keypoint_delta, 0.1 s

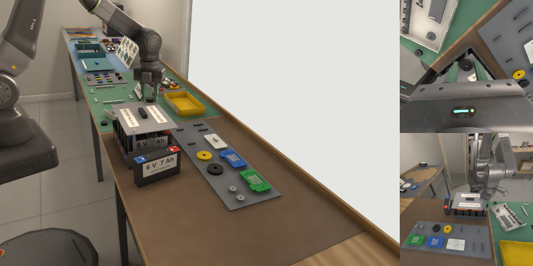R -166 431 1052, 0 100 0, 99 0 -15, 37. Base. Camera 1433, 4 48 88, 100 -8 0

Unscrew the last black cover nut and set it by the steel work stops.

R500500501538500496463500502
